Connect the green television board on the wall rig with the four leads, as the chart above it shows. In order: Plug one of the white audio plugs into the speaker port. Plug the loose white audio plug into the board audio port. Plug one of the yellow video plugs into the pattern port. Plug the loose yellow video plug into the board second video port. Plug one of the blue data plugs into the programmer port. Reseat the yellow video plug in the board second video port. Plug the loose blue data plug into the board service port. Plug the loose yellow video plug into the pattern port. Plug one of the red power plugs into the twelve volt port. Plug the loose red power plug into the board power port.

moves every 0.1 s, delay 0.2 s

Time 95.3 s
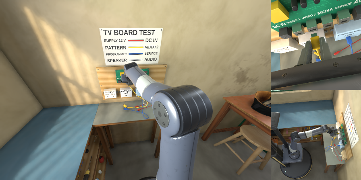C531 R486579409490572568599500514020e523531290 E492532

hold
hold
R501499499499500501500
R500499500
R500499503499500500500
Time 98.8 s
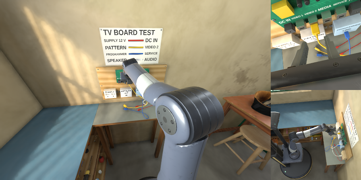C531 R485575399487573567598501518040e526529281 E492532

R488530469501486501500
R489537478501486501500
R492543487500486500500
R494546494500486500500
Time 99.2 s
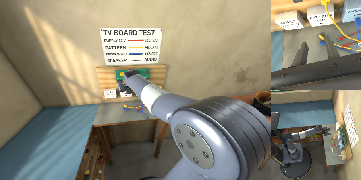C531 R480587386474572564593501536040e530528272 E492532

R495545496501486500500
R496543497501487500500
R496539498501489500500
R498536502501489501500
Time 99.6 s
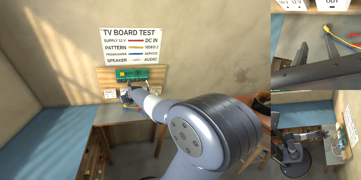C531 R478607383462572558584501554040e528528278 E492532

R500532507501489501500
R502527515501489500500
R504525523501489500500
R506521524500490500500
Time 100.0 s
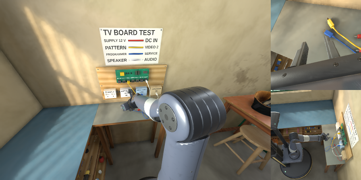C531 R477622387452571552574501567040e526531290 E492532

R505515519500493500500
R503507510501496500500
R502502504501498500500
R501499500
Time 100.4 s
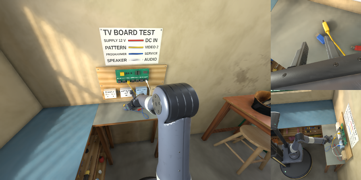C531 R479629395447571547566501575040e525535301 E492532

hold
hold
R501503501500499500495
R501506502500497500500
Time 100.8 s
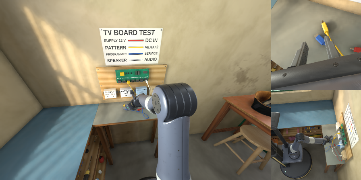C531 R479629395447570547566500575040e525536301 E492532

R501511504500496500500
R500515505500495500500
R498515505500496500500
R497513505500497500500
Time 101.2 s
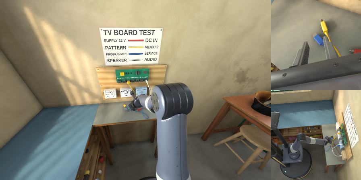C531 R479633396444571543562500579035e525538307 E492532

R495509504
R495507504
R496503503
R497501502
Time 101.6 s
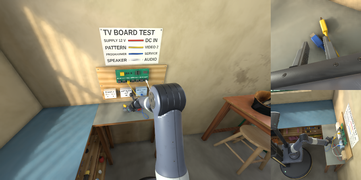C531 R477638399443571542559500581035e524541311 E492532

hold
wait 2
R501499499500500500465
hold
hold
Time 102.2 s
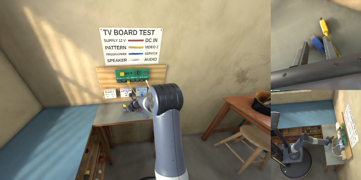C531 R476639399443571542559500580035e523541312 E492532

hold
hold
hold
hold
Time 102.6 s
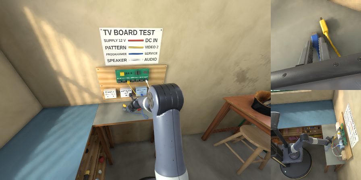C531 R476639399443571542559500580016e523541312 E492532

hold
R501497497
R501493493
R503485486500502500500
R504478480500504500500
R505471475500507500500
